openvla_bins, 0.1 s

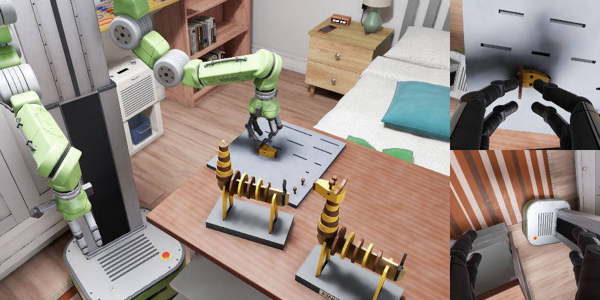R -373 190 1008, -12 66 74, -62 -64 47, 126, tips 18 -74 147, 18 74 147, -18 74 147, -18 -74 147. L 124 -45 1290, 3 79 62, 87 28 -40, 19, tips 19 18 146, 18 -17 147, -18 -18 147, -18 18 146. Base. Camera 855, -3 -79 -62

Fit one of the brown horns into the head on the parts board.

128 128 128 128 128 128 255 128 128 128 128 128 128 128 128 128 128 128 128 135 137 116 124 119 119 41 128 128 128 128 128 128 128 128 128 128 128 128 128 128 128
